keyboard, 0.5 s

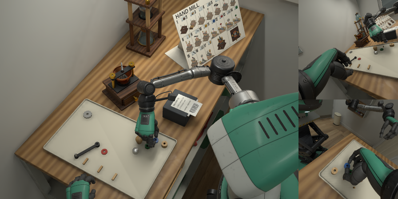R 15 1093 670, 25 97 -7, -26 0 -97, 8, tips 18 30 107, 18 61 109, 6 44 64, -10 42 57, -21 40 52. L -201 1035 452, 13 83 54, 20 51 -84, 16, tips 15 -32 124, 21 -62 125, 4 -62 125, -13 -63 122, -28 -65 109. Base. Camera 2004, -1 78 63, 100 1 0

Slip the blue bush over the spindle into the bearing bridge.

R> a35 r46 w73 e19 x3 thumb 0 -1 0 middle 0 0 2 ring 0 0 2 little 0 0 2
